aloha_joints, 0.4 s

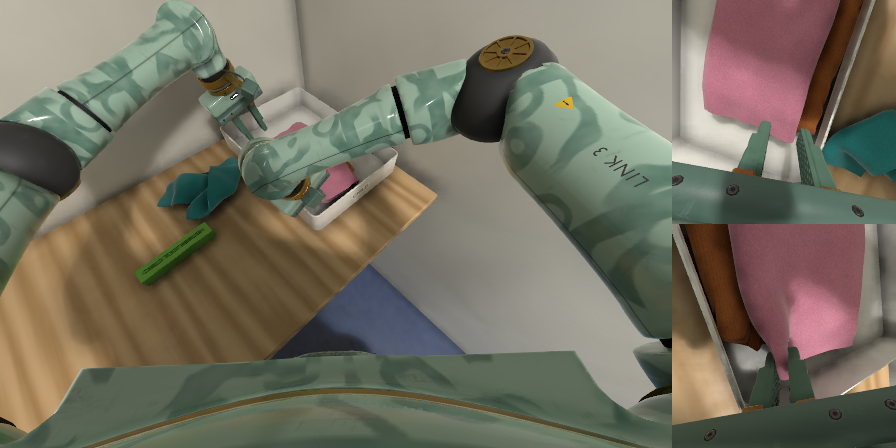R joints 102 -8 -115 85 103 -101 87, 495 30 38, 39 -28 -88, 58 -66 47, 11. L joints 86 26 -69 63 109 -101 -74, 651 176 100, 12 -21 -97, -64 73 -24, 30. Torso joints 266. Base. Camera 163 -2 484, 50 -2 -87, -3 -100 0
[1.494, 0.456, -1.197, 1.100, 1.907, -1.768, -1.297, 0.27, 1.784, -0.136, -2.009, 1.488, 1.793, -1.767, 1.511, 0.10, 0.266, 0.000, 0.000, 0.000]

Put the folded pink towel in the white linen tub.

[1.494, 0.455, -1.197, 1.100, 1.906, -1.768, -1.297, 0.27, 1.758, -0.106, -1.984, 1.488, 1.779, -1.725, 1.470, 0.23, 0.266, 0.000, 0.000, -0.001]
